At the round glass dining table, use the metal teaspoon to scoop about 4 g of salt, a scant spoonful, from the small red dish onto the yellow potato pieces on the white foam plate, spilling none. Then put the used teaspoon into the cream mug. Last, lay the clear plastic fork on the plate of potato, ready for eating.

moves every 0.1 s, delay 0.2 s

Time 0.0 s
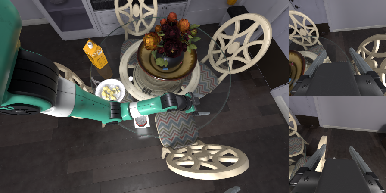C569 R594645199583554513515500401080e484623182 L579651297583554513515500401080e467624280 E581569

hold
B500500503
B501501511
B503502523
B504503536
B506504547
B507505557
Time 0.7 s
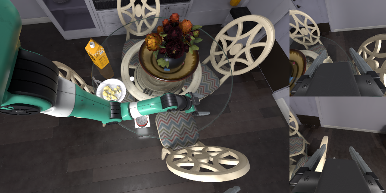C569 R594645200583554514516500401080e484623182 L578651299583554514516500401080e467624280 E581569

B508506566
B508506574
B508507580
B509507584
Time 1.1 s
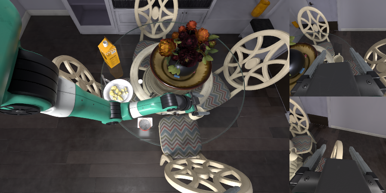C569 R592646199583554513515500401080e483625183 L576653298583554513515500401080e464625281 E581569

B510508586
B510508586
B509508585
B509507582
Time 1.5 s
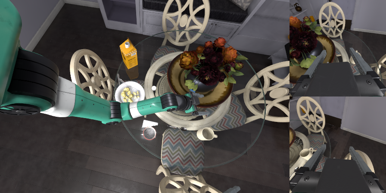C569 R594648204583554516519500402080e485627183 L575654302583554515518500402080e465627281 E581569

B509507578
B508506571
B507506563
B506504553
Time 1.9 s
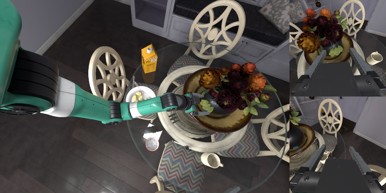C569 R590649198583554512514500401080e482627183 L576655296583554512514500401080e463628281 E581569

B505503543
B503502531
B502502519
hold
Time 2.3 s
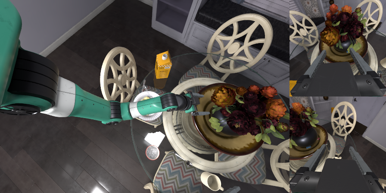C569 R593651201583554513516500401080e484630184 L577657299583554513515500401080e466630282 E581569

hold
hold
hold
hold
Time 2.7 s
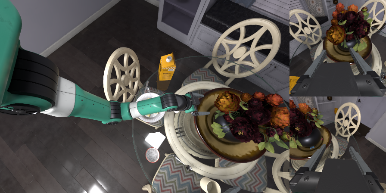C568 R594648204583554512515500401080e484627187 L579655302583554512515500401080e468627285 E581569

E496500
E476500
E444500
E409500
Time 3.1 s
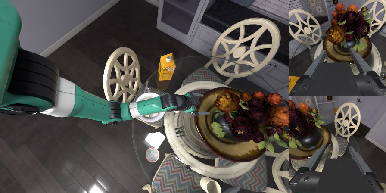C568 R594648204583554513515500401080e484627187 L579655302583554513515500401080e468627285 E581569

E384500
E378500
E391500
E423500
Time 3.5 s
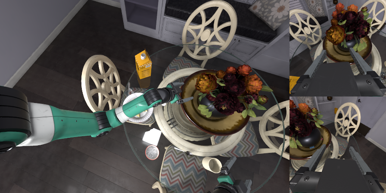C570 R598647225576554536543500410080e497626177 L555653315576554536543500410080e453626267 E561569

hold
hold
hold
hold
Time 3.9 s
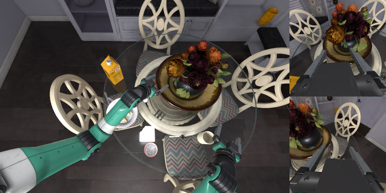C569 R594644265557554562574500432080e518623182 L520650332557554562574500432080e444623249 E543569

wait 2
R499506500501502497497 L502503497497498498500
R498511499503504493490 L504507493492497496493
R495517498506506486500 L507514485485493492500
R491518496509505479491 L510520479479490489488
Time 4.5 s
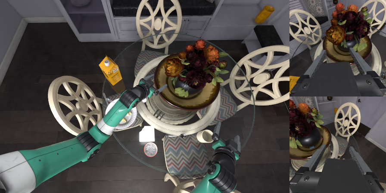C569 R593648267556554563574500433077e519627184 L519654334556554563575500434080e444627250 E542569

R482516499511499475500 L513524474474487486500
R473513502513490473489 L514526471472486485494
R466510507512482477500 L513525473473486486500
R465507507510478480500 L512522475476487488500
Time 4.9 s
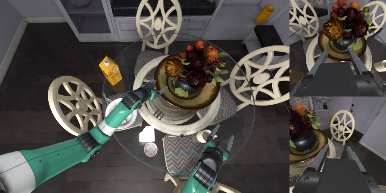C569 R592653267567542562570494429061e513629179 L521658330556558559579484440067e445627249 E542569

R466505506509476483490 L511520476478488489495
R468502504508474484500 L512520474476487489500
R465502503507469486491 L513521471474485488494
R460508503502463491500 L514522468471484487500
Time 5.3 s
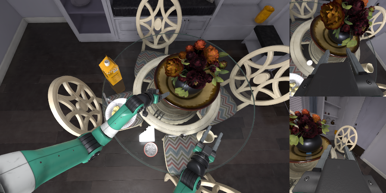C569 R582656268561515578579483441040e508630173 L525666321558566549582456462056e446627249 E542569

R456517501496459496495 L515522467470483486495
R456524496488457501500 L515522466470483486500
R457528489482456503500 L516521465470483487494
R460526480478456504500 L516519465470483487500
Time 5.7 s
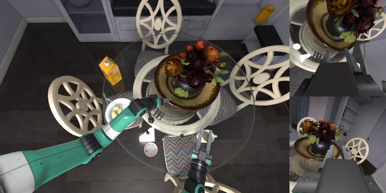C569 R573656269538504592590475464026e510630173 L529672313559570541579441486045e446627248 E542569

R463523472475457504500 L517518464469482488495
R466516466474458504500 L516516464469482488500
R468510461472459503500 L516515464469482488497
R471503457472461502500 L516514464469482489500
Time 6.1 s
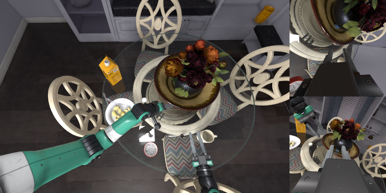C569 R558665265489523597595476517026e518628175 L534679301563572528568431525034e447627247 E542569

R474498456472463500500 L517513464469482489500
R480495462477469500500 L517512464469482489500
R486493471482476500500 L516510465469482489500
R492494482489485500500 L516509465469482490500
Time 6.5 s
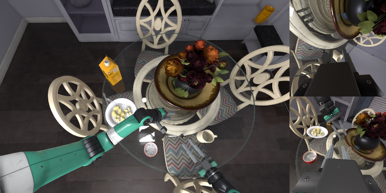C569 R550667254455544578583487555026e528625179 L539683292567572519554436554031e448627246 E542569

L515508466469482490500
L515507466469482490500
L514506467469481491500
L514505468469481491500
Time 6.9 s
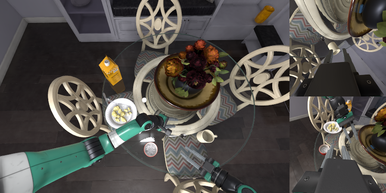C569 R545666245439557555567500574026e532623182 L544686281572568509534453581031e449627245 E542569

L513504470471482492500
L510504476476485493500
L507503482482488495500
L504502490488493497500
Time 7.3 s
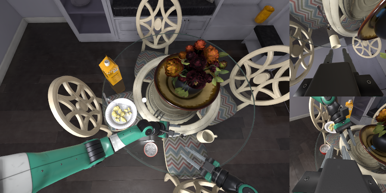C569 R545666245438558554566500575026e533622182 L549688270578562502510483598031e450627243 E542569

hold
L501500498
hold
hold
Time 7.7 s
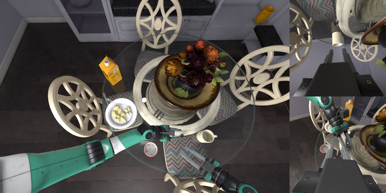C569 R545666245438558554566500575026e533622182 L551689265581559501500500600031e450627242 E542569

hold
R500504500e500504500 L500504500e500504500
R500510500e500510500 L500510500e500510500
R500519500e500519500 L500519500e500519500
R500527500e500525500 L500527500e501525500
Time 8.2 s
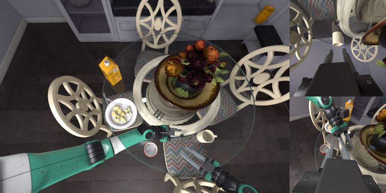C569 R545666245438558554566500575026e533622182 L551689265581559500500500600031e450627242 E542569

R500535500e501528501 L500535500e503528501
R500535500e501529501 L500535500e503529501
R500533500e501529501 L500533500e502529501
R500530500e500529500 L500530500e500529500
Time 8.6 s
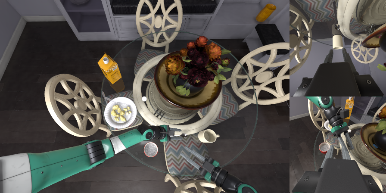C569 R544668243439557555567500575026e531623181 L550692263581559499501500600031e449627242 E542569

R500529500e500529500 L500529500e500529500
R500529500e500529500 L500529500e500529500
R500529500e500529500 L500530500e500529500
R500529500e500529500 L500530500e500529500
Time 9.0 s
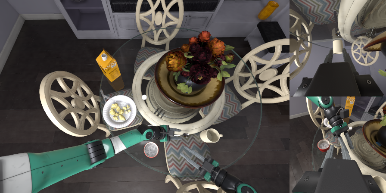C569 R548669251438557554566500575026e536624188 L554692271581559500499500600031e454628248 E542569

R500528500e500529500 L500528500e499530500
R500529500e500529500 L500528500e499530499
R500526500e500530500 L500526500e498530499
R500521500e499528500 L500521500e496529498
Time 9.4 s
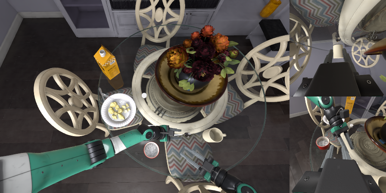C568 R545671246439557555567500574026e532625183 L551694266581559499501500600031e452629245 E542569

R500513500 L500513500e497521498
hold
hold
hold
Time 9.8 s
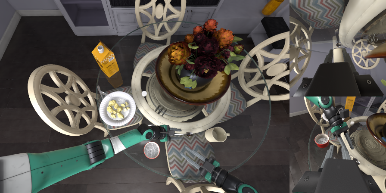C569 R545665248438558554566500575026e533621186 L551688268581559500500500600031e450625246 E542569

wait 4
L500502500500500500494
L499504501
L498506501500499500500
L498507501500499500495
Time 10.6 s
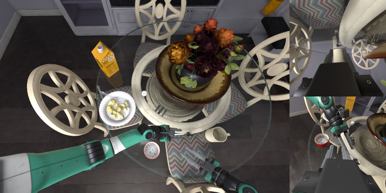C569 R545664248438558554566500575026e533621186 L551688268581559500500500600031e450626246 E542569

L498508501
L498508500501499501500
L497508501
L497508501
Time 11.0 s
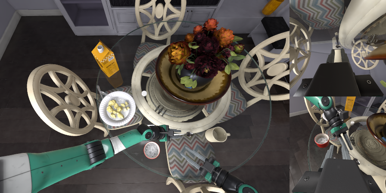C569 R545664248438558554566500575026e533621186 L550690269581559501499500600020e451625246 E542569

L497509501500499500500
L498508501
L498508501
L498508501500499500500
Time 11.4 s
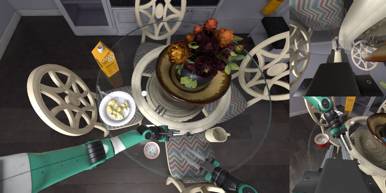C569 R545664248438558554566500575026e533621186 L549692269581559502498499600020e451625246 E542569

L499508501
L500508501
L500508500
L500508500
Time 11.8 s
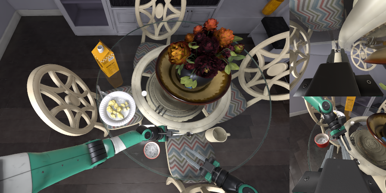C569 R545664248438558554566500575026e533621186 L549694269581559503497500600020e452625247 E542569

L499507500
L500506500
L500505500
L500504500
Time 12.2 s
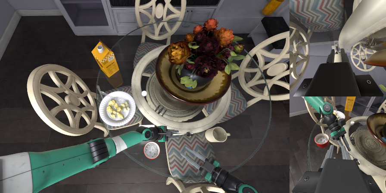C569 R545664248438558554566500575026e533621186 L549697269581559503497500600020e454624248 E542569

L500504500
hold
L500504500
L500500500
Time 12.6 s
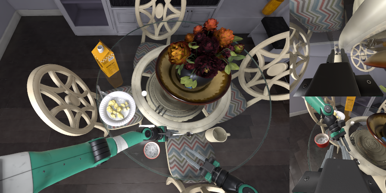C569 R545664248438558554566500575026e533621186 L549698269581559503497500600020e455623248 E542569

hold
hold
hold
hold
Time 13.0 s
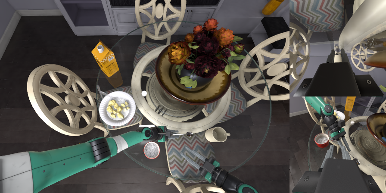C569 R545664248438558554566500575026e533621186 L549698269581559502497500600020e455623248 E542569

hold
hold
L500500500500500500494
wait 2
L500500500500500500495
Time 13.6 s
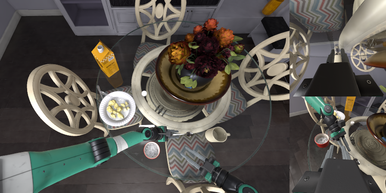C569 R545664248438558554566500575026e533621186 L549698269581559503497500600020e455623248 E542569

hold
L500500500500500500497
hold
hold
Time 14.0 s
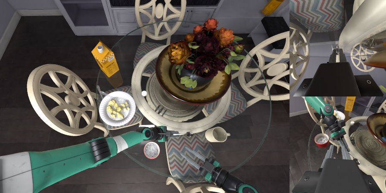C569 R545664248438558554566500575026e533621186 L549698269581559503497500600009e455623248 E542569

L500499500500500500497
hold
hold
hold
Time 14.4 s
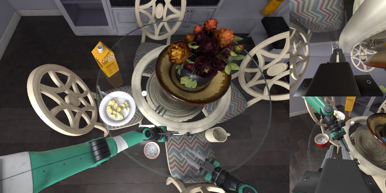C569 R545664248438558554566500575026e533621186 L549698269581559503497500600006e455623248 E542569

hold
L501496499
L501491499
L499482501499499498500
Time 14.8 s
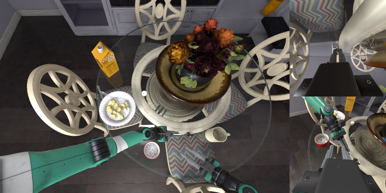C569 R545664248438558554566500575026e533621186 L549698269581559503497500600006e455623248 E542569

L494475504499497496500
L485471510497492491500
L476471514496487487500
L466474517494482483500
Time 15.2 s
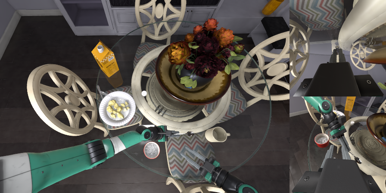C569 R545664248438557554566500575026e533621186 L548693270582557503496501600006e451625246 E542569

L458478518493477483500
R497503501 L450483515492474484500
R493506502500499500500 L445488511490472487500
R486511503500498500500 L444490504488472489500
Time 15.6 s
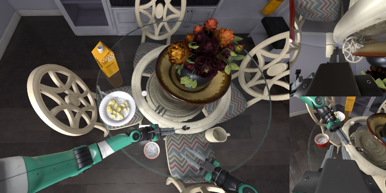C569 R545664248438557554566500575026e533621186 L539685274588545516478509597006e438629241 E542569

R480515504500497500500 L446490498487474489500
R476519504500497500500 L449485490485475487500
R472522505500497500500 L452481485483477486500
R471523505500497499500 L452481481481478487500
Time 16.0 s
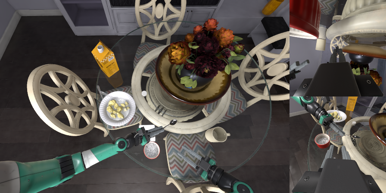C569 R541667249437557553564500577026e531622186 L522682276586537535455524586006e422629233 E542569

R469524505500496499500 L453485478479479490500
R470524506500496499500 L452494475476480496500
R470524506500496500500 L451502472474482501500
R470523506500496500500 L452505470472485506500
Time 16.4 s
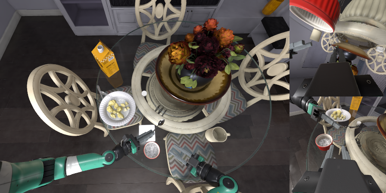C569 R533673251436558551562500579026e527624186 L510677271582534546443543569006e407626232 E542569

R471522505500496500500 L453505468472488509500
R475519504 L460502470476491509500
R481515503 L469499475481493508500
R488510502500499500500 L480499483488496505500
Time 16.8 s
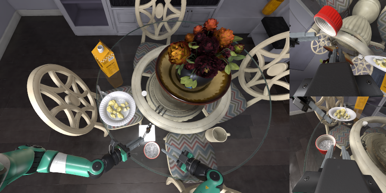C569 R523681253433558547558500582026e523625186 L494677261571551548430559541006e396622242 E542569

L489499491493498503500
hold
hold
hold
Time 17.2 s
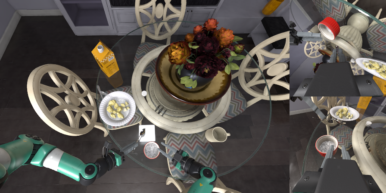C569 R519685253433557546557500582026e522625187 L487676256566561543425560529006e393619250 E542569

hold
R498501500
R497502501
R493505503499500499500
R491507505
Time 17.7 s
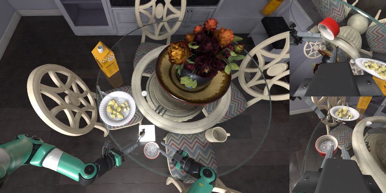C569 R519685253433558546557500582026e522625187 L487677256566562543425560529006e393619250 E542569

R489509507
R488510507
R488510508
R489510508
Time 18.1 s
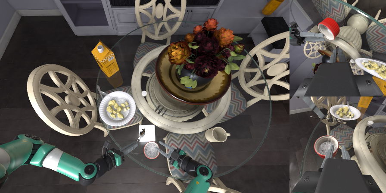C569 R516687255433558546557500582026e521625187 L487677256566562543425560529006e393619250 E542569

R491508507
R493506505
hold
hold
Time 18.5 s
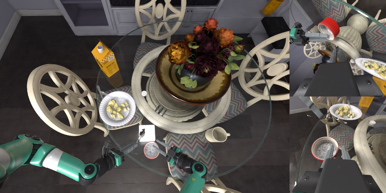C569 R513689257433558546556500583026e520625189 L487677256566562543425560529006e393619250 E542569

hold
R500501500500500500474
hold
hold
R500500500
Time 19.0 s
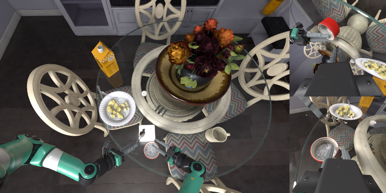C569 R512690257433558546557500582026e520625189 L487677256566562543425560529006e393619250 E542569

hold
hold
hold
hold
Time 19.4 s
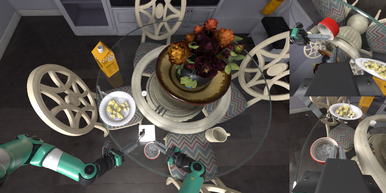C569 R512690257433559546557500582007e520625189 L487677256566562543425560529006e393619250 E542569

R500498500501500500500
R501495501
R502490503505500497500
R504485507509499494500
R506481510514499491500
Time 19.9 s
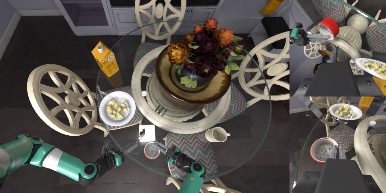C569 R512690257433558546557499582007e520625189 L487677256566562543425560529006e393619250 E542569

R507478513518498488500
R508478514521498487500
R508479514522498486500
R508481514523498486500
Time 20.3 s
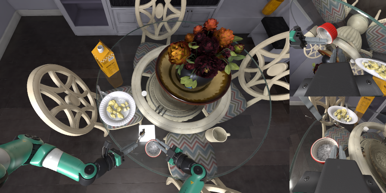C569 R514684260438558554555482582007e517626185 L487677256566562543425560529006e393619250 E542569

R508483513523498485500
R507485512523498486500
R507486511523499486500
R506488510523499486500
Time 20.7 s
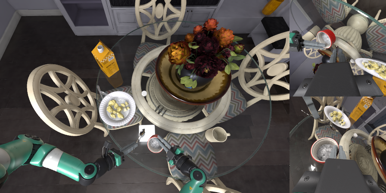C569 R516679264445553564549459577007e513628181 L487677256566562543425560529006e393619250 E542569

R506489510523499486500
R506490509523498485500 L503499498499500500500
R506491508523498486500 L506498496498499499500
R506493507523498486500 L513497491495499499500
